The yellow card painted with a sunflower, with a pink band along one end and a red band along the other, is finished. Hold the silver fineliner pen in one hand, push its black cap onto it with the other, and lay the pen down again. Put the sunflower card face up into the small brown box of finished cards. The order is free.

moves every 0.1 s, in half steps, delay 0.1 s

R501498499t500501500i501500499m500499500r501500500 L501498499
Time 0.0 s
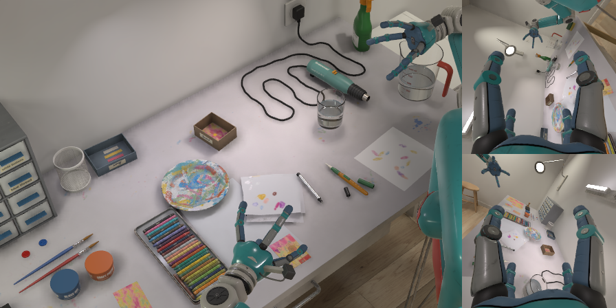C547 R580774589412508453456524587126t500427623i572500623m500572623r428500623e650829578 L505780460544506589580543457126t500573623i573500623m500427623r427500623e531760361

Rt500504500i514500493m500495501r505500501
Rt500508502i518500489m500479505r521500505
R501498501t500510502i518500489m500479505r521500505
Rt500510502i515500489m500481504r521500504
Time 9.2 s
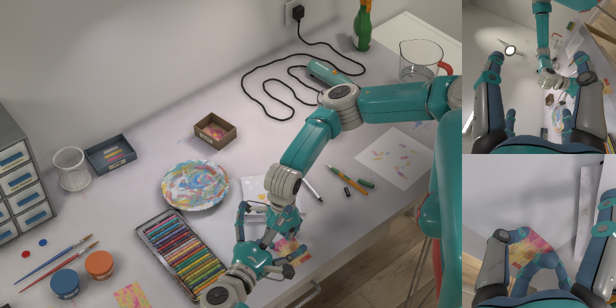C547 R511851506499600500583500556047t500471624i598500607m500531623r517500579e552798565 L505780460544506589580543457126t500573623i573500623m500427623r427500623e530760361

R504498502
R503496500
R501490501
R501482501
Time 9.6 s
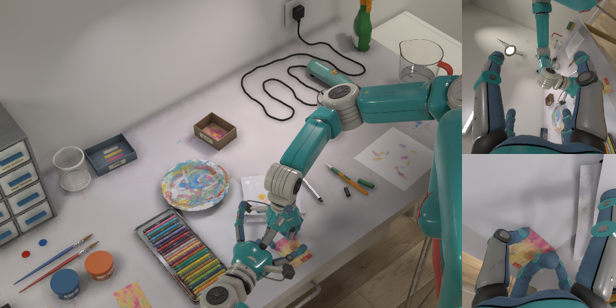C547 R511851506500600500583500556047t500472624i598500607m500532624r517500579e553798565 L505780460544506589580543457126t500573623i573500623m500427623r427500623e530760361

R503466500
R503454500
R500456500
R501466499
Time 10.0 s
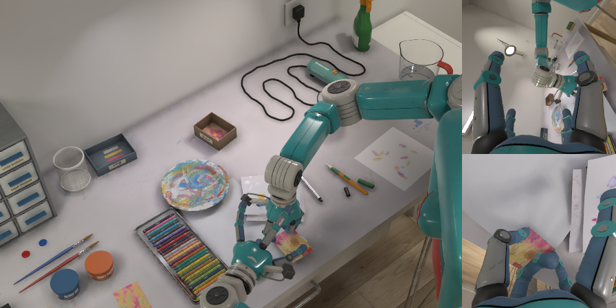C547 R511843507500600500583500556047t500472624i598500607m500532624r517500579e552795566 L505779460544506589580543457126t500573623i573500623m500427623r427500623e530760361

R501480499
hold
hold
hold
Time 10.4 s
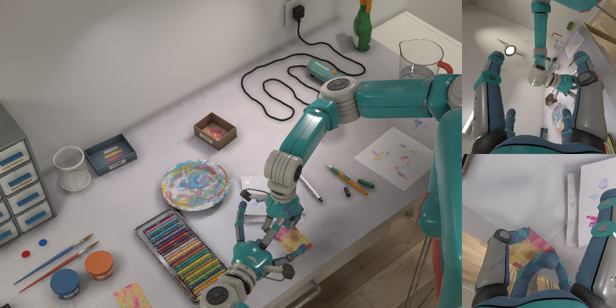C547 R511840506500600500583500556047t500472624i598500607m500532624r517500579e551793566 L505780460544506589580543457126t500573623i573500623m500427623r427500623e530760361

R497490514501500504500
R489480529504498510500
R480468549505496517500
R476458562506496521500
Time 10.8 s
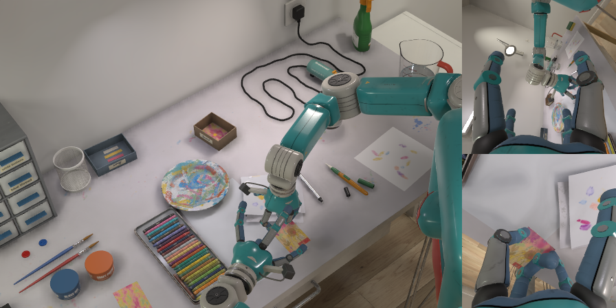C547 R508837513493600503582505557047t500472624i598500607m500532624r517500579e552790571 L505780460544506589580543457126t500573623i573500623m500427623r427500623e530760361

R472454573511496523500
R470456576512494522500
R467460578512494519500
R467462581514494515500
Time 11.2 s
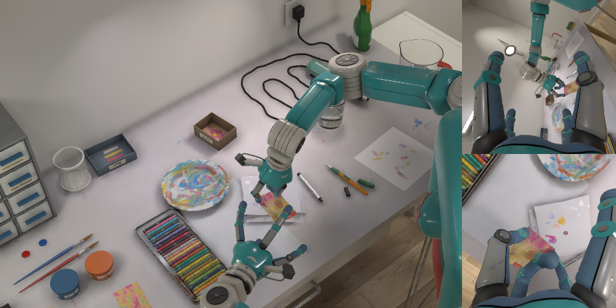C547 R501827530477597510578512561047t500472624i598500607m500532624r517500579e557783581 L505780460544506589580543457126t500573623i573500623m500427623r427500623e530760361

R467466581514494509500
R465472582514496506500
R464476584514496506500
R464480584514494503500
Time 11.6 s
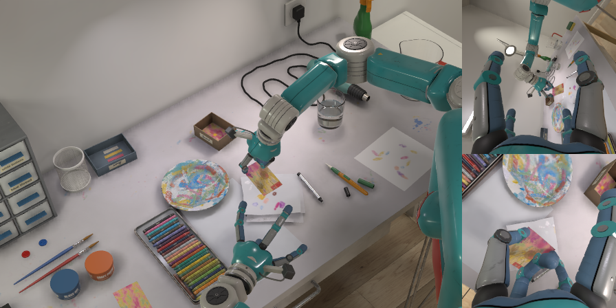C547 R494822546471594518576510565047t500472624i598500607m500532624r517500579e560778586 L505780460544506589580543457126t500573623i573500623m500427623r427500623e530760361

R464484584514494503500
R464488584514494503500
R464492587514494503500
R464496587513494505500
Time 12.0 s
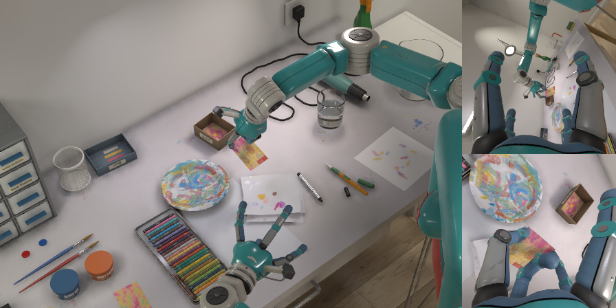C547 R486819565469591526572505569047t500472624i598500607m500532624r517500579e563774590 L505780460544506589580543457126t500573623i573500623m500427623r427500623e530760361

R464502587513494507500
R465510582514494509500
R467512578514496509500
R471512571512496510500
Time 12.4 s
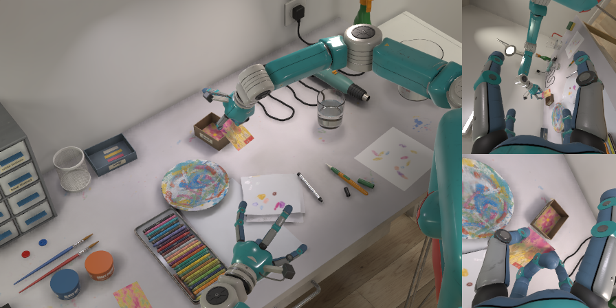C547 R478821584463587534569501572047t500472624i598500607m500532624r517500579e565773592 L505780460544506589580543457126t500573623i573500623m500427623r427500623e530760361

R480508552510496507500
R488504534507498504500
R494500514
hold
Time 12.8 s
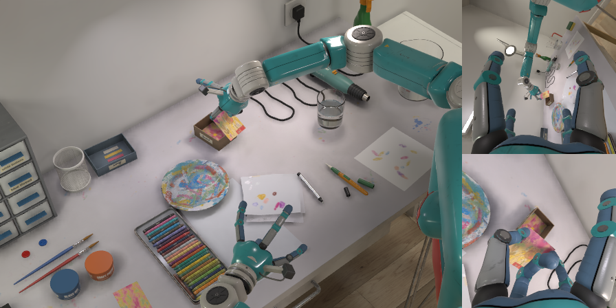C547 R474823594459583538567499574047t500472624i598500607m500532624r517500579e565775592 L505780460544506589580543457126t500573623i573500623m500427623r427500623e530760361

hold
hold
hold
R491500511
R479504525499502501500
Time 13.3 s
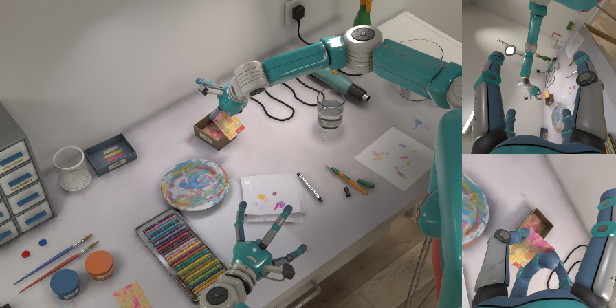C547 R473823595459583538567499574047t500472624i598500607m500532624r517500579e565775592 L505780460544506589580543457126t500573623i573500623m500427623r427500623e530760361

R466508537497504500500
R459512544
R466522537499502499500
R482532522
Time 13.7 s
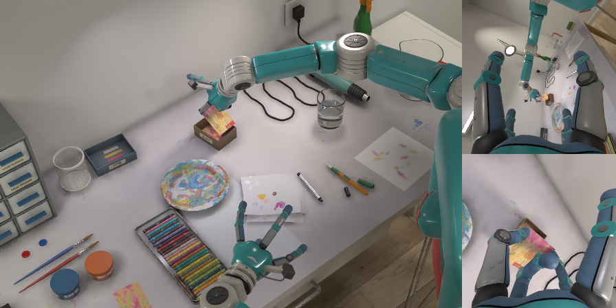C547 R466826603460584538569500572047t500472624i598500607m500532624r517500579e560776587 L505780460544506589580543457126t500573623i573500623m500427623r427500623e530760361

R496536507500502500500
R504538499
R507532496
R506526495
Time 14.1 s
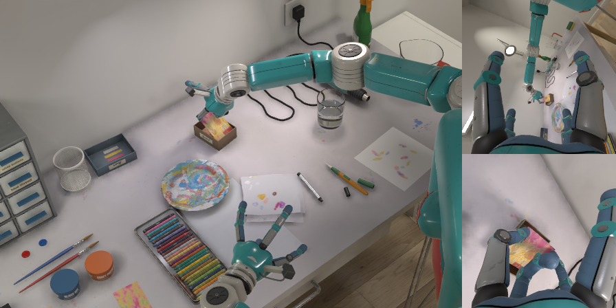C547 R465835605461584538570500572047t500472624i598500607m500532624r517500579e557780583 L505780460544506589580543457126t500573623i573500623m500427623r427500623e530760361

R506518495
R506512495
R504506499
R503500500499500501500
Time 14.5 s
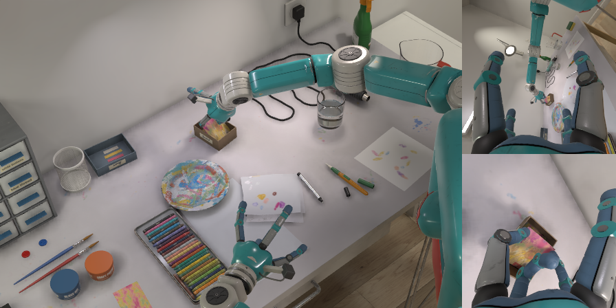C547 R466839604461584538570500572047t500472624i598500607m500532624r517500579e558783583 L505780460544506589580543457126t500573623i573500623m500427623r427500623e530760361

hold
hold
Rt500495499m500504500
Rt500497499
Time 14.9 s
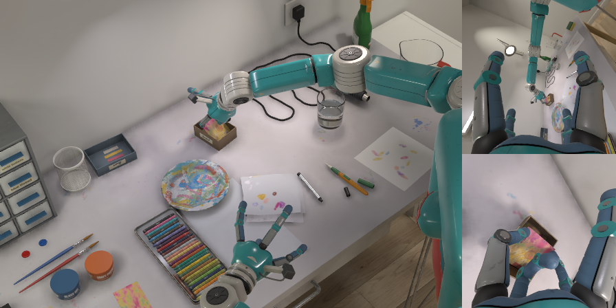C547 R466839604460584537570501572047t500472624i598500607m500532624r517500579e558783583 L505780460544506589580543457126t500573623i573500623m500427623r427500623e530760361

hold
Rt500494500m500505500
Rt500493500m500505500
Rm500505500
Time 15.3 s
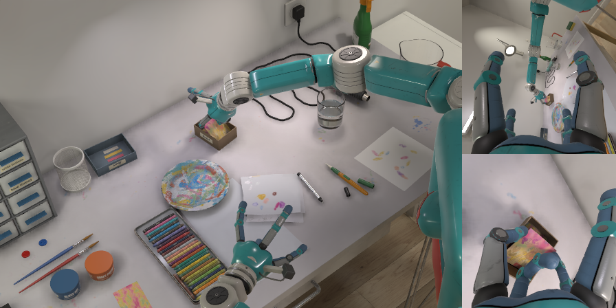C547 R466839604460584537570501572059t500465624i598500607m500537624r517500579e558783583 L505780460544506589580543457126t500573623i573500623m500427623r427500623e530760361

Rm500504500
Rt500501500m500501500
Rm500499500
Rt500502500m500498500
Rt500502500
hold
R501494499t500505500i477500515m500495500r490500524 Lt500496500i496500500m500504500r504500500
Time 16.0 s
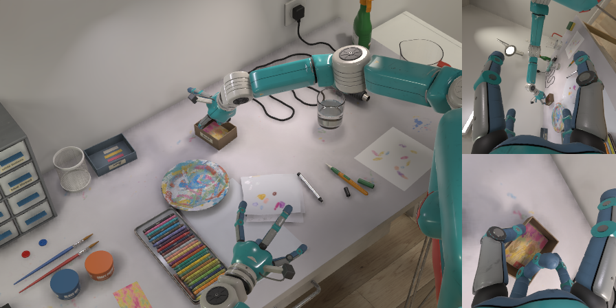C547 R466839604460584537570501572061t500465624i598500607m500539624r517500579e558783583 L505780460544506589580543457126t500573623i573500623m500427623r427500623e530760361

R504478496t500513500i463500517m500487500r463500545 Lt500488500i488500500m500512500r512500500
R509460495t500513500i466500514r464500541 Lt500488500i488500500m500512500r512500500
R513446490500502500500i477500505m500487499 Lt500490500i489500500m500511500r511500500
R522440482496504498500t500506499i486500501m500493499 Lt500493500i489500500m500511500r511500500
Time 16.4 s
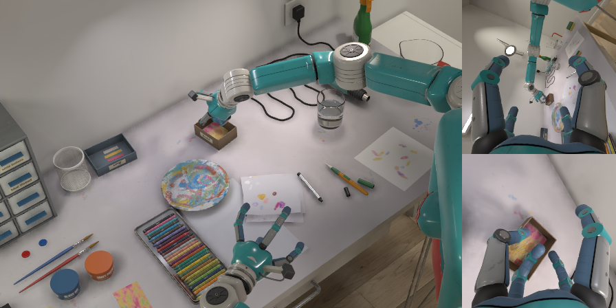C547 R466835603460584537570501572042t500475624i569500622m500530624r495500616e559781585 L505780460544506589580543457112t500563623i563500624m500437624r437500624e530760361

R541448467490512498500i487500501m500494500 Lt500495500i489500500m500511500r511500500
R558460451483520500500i487500500m500495500 Lt500495500i489500500m500511500r511500500
R568474441479526498500i488500500 Lt500495500i489500500m500511500r511500500
R572480440477528497500i489500500 Lt500493500i489500500m500511500r511500500
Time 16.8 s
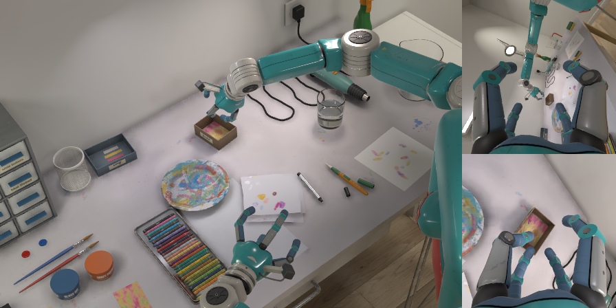C547 R476824594465587534577507563027t500480623i550500623m500521623r481500623e566775593 L505780460544506589580543457091t500554624i549500623m500451623r451500623e530760361

R575486437477530497500i488500500 Lt500492500i488500500m500512500r512500500
R574488436476530498500i488500500e528510521 Lt500491500i488500500m500512500r512500500
R574494436477530497500i488500500e524512516 Lt500491500i488500500m500512500r512500500
R574496436479530498500i488500500 Lt500491500i487500500m500513500r513500500
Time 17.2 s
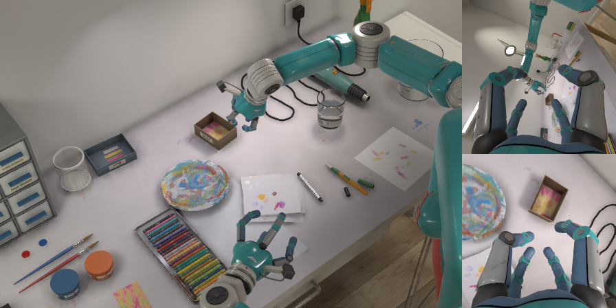C547 R490822581472592527588514545025t500481623i539500623m500520623r481500623e571775597 L505780460544506589580543457071t500546624i538500624m500462624r462500624e530760361

R575498434479532498500i488500500 Lt500488500i487500500m500513500r513500500
R577500436479532498500i487500500 Lt500487500i488500500m500512500r512500500
R574502436480532499500t500503499i496500498m500495498r505500498 Lt500487499i494500499m500506499r506500499
R573506437482532498500t500500501i497500500m500501500r499500500 Lt500487499i496500499m500504499r504500499
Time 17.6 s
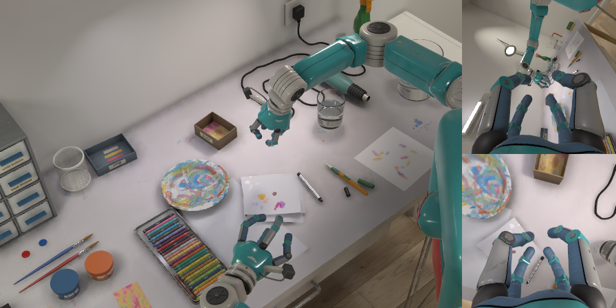C547 R506822567478596518596518521025t500481623i525500624m500519623r481500623e576777600 L505780460544506589580543457044t500533624i524500624m500476624r476500624e530760361

R574510436482532492500i497500500m500501500r499500500 Lt500496498i492500497m500508497r508500497
R573510437482530490500t500498501 Lt500498500i499500500m500501500r501500500
R573514437482530484500 Lt500499500i498500499m500502499r502500499
R571520438484532480500 Lt500492498i491500496m500509496r509500496
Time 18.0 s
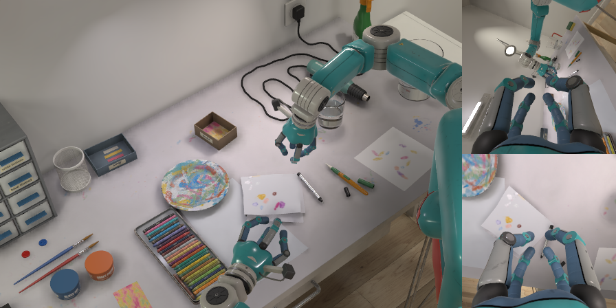C547 R522824552484598510599516496025t500481623i521500623m500519623r481500623e578781600 L505780460544506589580543457028t500524622i517500622m500483622r483500622e530760361

R560530447485528481500 Lt500496501i502500501m500498501r498500501
R546538459488520484500 Lt500496499i494500498m500506498r506500498
R526538478493510490500 Lt500501502i506500503m500494503r494500503
R509532492 Lt500501501
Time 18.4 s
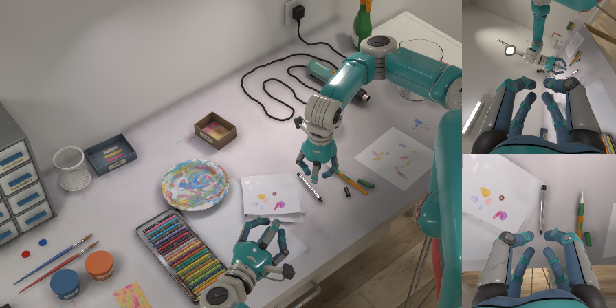C547 R535831541498600501597502475026t500480623i520500623m500520623r481500623e577788598 L505780460544506589580543457021t500519622i516500621m500484621r484500621e530760361

R500516500 Li505500502m500495502r495500502
hold
hold
hold
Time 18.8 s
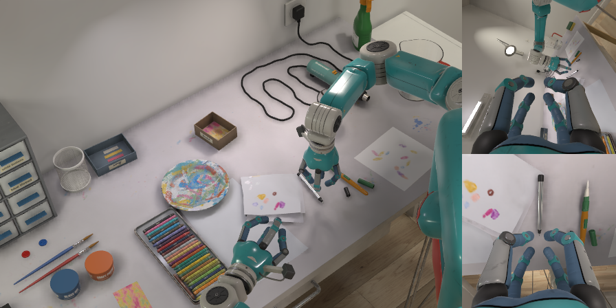C547 R536836540500600500597500474026t500480623i520500623m500520623r481500623e577790598 L505780460544506589580543457026t500520623i519500623m500481623r481500623e530760361

hold
hold
L504496499
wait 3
R500514503500502500500
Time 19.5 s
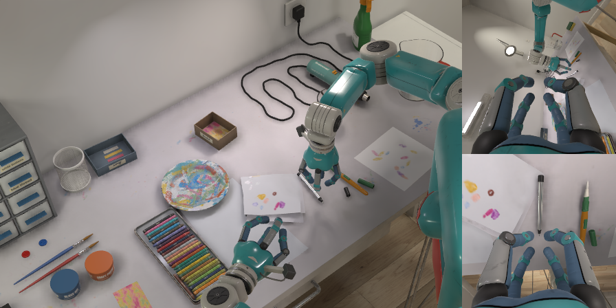C547 R536836540500600500597500474026t500480623i520500623m500520623r481500623e577790598 L505779459544506589580543457026t500520623i519500623m500481623r481500623e531760361

R500530506
R498542507499504501500
R497548508
R498542507
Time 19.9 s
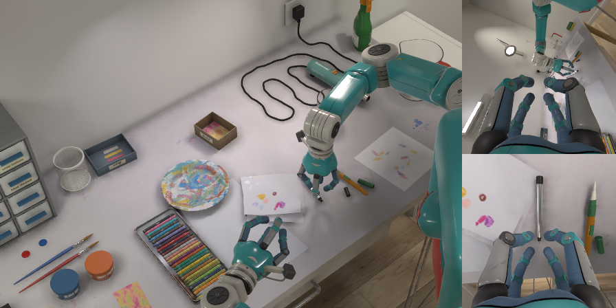C547 R535845541500600500596500472026t500480623i520500623m500520623r481500623e580794598 L505779459544506589580543457026t500520623i519500623m500481623r481500623e531760361

R500532503
R500522500
R503514500
R503504500500502500500
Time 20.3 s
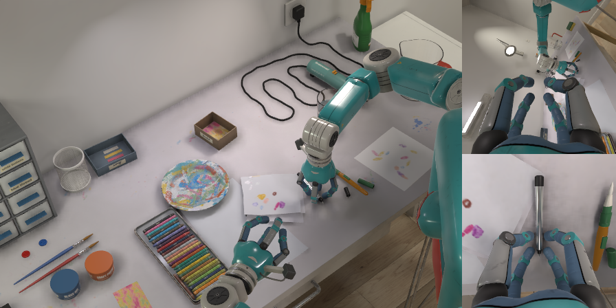C547 R535851542500600500596500472026t500480623i520500623m500520623r481500623e581797597 L505779459544506589580543457026t500520623i519500623m500481623r481500623e531760361

hold
hold
Rt500506500i495500500m500495500r505500500
hold
Rt500506500
